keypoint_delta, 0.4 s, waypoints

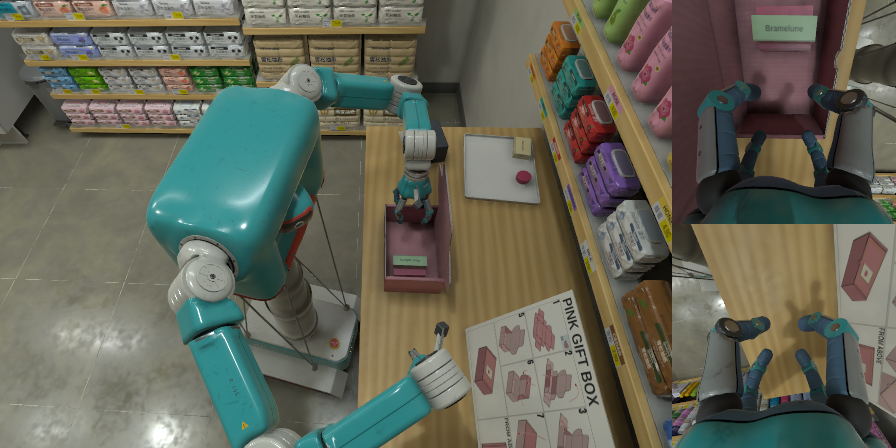R 140 860 183, 6 97 21, 48 16 -86, 44, tips 0 -29 123, 29 0 123, 0 29 123, -29 0 123. L 159 907 616, 0 98 -21, -74 -14 -65, 69, tips 0 42 123, 41 0 123, 0 -41 123, -41 0 123. Base. Camera 1891, -4 84 54, 100 5 0

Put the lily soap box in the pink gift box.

R498499503499500502504500494t500499500i501500500m500500500r499500500 L524500653474472428542511514t500529500i529500500m500471500r471500500 B499500500
